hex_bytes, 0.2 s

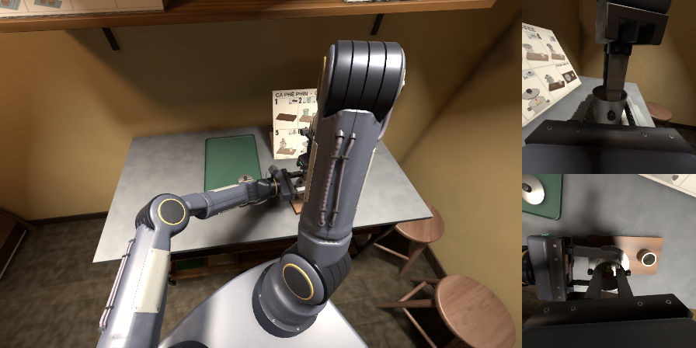R 176 620 457, 1 100 -1, 89 0 45, 24. L 174 640 457, 96 7 26, 26 -1 -97, 55. Base. Camera 765, 0 80 61, 100 0 0

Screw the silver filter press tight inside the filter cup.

80180680281180A317C908008008008008008008D8800800800
